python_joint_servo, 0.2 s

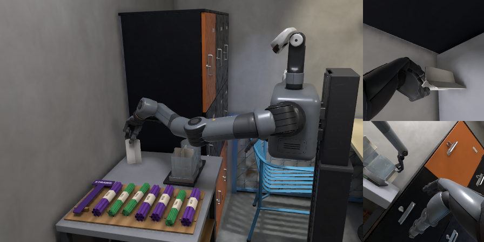R joints -20 101 -67 137 -89 -85 145, 292 -271 62, 78 1 -62, 62 0 78, 96, tips 17 -13 122, 29 106 123, 6 107 125, -18 107 121. L joints 75 19 -59 55 48 -54 -3, 788 -4 129, 32 28 -90, -66 75 -1, 16, tips 17 -31 123, 25 -63 125, 6 -63 124, -13 -40 66. Torso joints 607. Base. Camera 74 1252 663, 32 -90 -30, -95 -32 -4
right.servo_j([-0.344, 1.771, -1.178, 2.387, -1.554, -1.486, 2.539])
right.gripper.move(0.096)
right.move_thumb(0.017, -0.013, 0.122)
right.move_index(0.029, 0.106, 0.123)
right.move_middle(0.006, 0.107, 0.125)
right.move_ring(-0.018, 0.107, 0.121)
left.servo_j([1.306, 0.333, -1.026, 0.967, 0.831, -0.947, -0.050])
left.gripper.move(0.016)
left.move_thumb(0.017, -0.031, 0.123)
left.move_index(0.025, -0.063, 0.125)
left.move_middle(0.006, -0.063, 0.124)
left.move_ring(-0.013, -0.040, 0.066)
torso.move(0.607)
base.move(0.000, 0.000, 0.000)

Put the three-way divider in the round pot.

left.servo_j([1.306, 0.337, -1.041, 0.967, 0.835, -0.937, -0.042])
left.move_middle(0.006, -0.062, 0.124)
